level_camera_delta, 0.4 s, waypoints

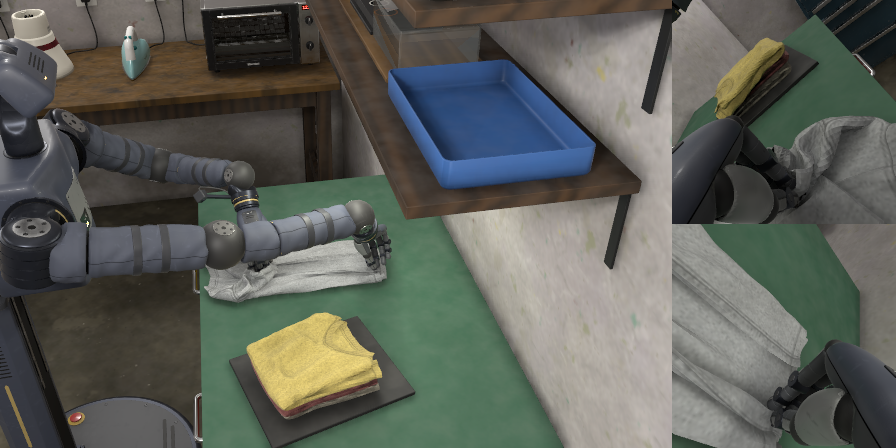R 67 1028 1339, 26 96 -6, -1 6 100, 0, tips 13 43 125, 22 53 127, 4 49 124, -13 47 121, -27 49 110. L -216 1016 1320, 7 97 -21, -31 23 92, 0, tips 12 -39 125, 17 -51 126, 3 -50 126, -12 -47 122, -28 -48 109. Base. Camera 1856, -1 56 83, 100 2 0

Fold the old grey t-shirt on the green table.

R500504502507507498522t502486500i499510498m500515501r500516500l499515500 L496498506502500501500t505474490i502515495m501507497r500499500l500500500 B500500500
